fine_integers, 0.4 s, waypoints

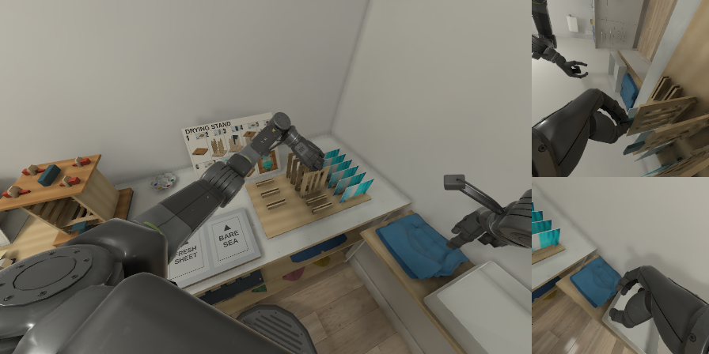R 417 -312 264, 0 0 -100, 83 -56 0, 34, tips 15 22 125, 23 71 125, 6 71 126, -10 40 66, -21 39 60. L 622 49 194, 50 -50 -71, 71 71 0, 0, tips 15 -39 124, 23 -53 125, 7 -53 125, -10 -40 63, -21 -39 57. Base. Head 23 46. Camera 67 30 666, 64 27 -72, 39 -92 0
41714,-31207,26422,-27696,-14764,-52,3388,1451,2231,12454,2348,7121,12543,610,7116,12561,-1006,4011,6585,-2108,3878,5984,62242,4950,19355,9144,22104,-3757,0,1502,-3871,12384,2319,-5341,12527,651,-5343,12518,-977,-4023,6319,-2084,-3894,5695,0,0,0,4020,7997

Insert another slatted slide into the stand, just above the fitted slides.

41688,-31194,26435,-27705,-14772,-45,3423,1461,2225,12456,2343,7105,12539,562,7162,12560,-1012,4024,6550,-2087,3919,5974,62235,5028,20847,9139,22106,-3751,36,1717,-5827,11546,2082,-4311,12098,526,-4346,12024,-972,-4031,5860,-2076,-3973,5340,3,-22,1,4022,7996
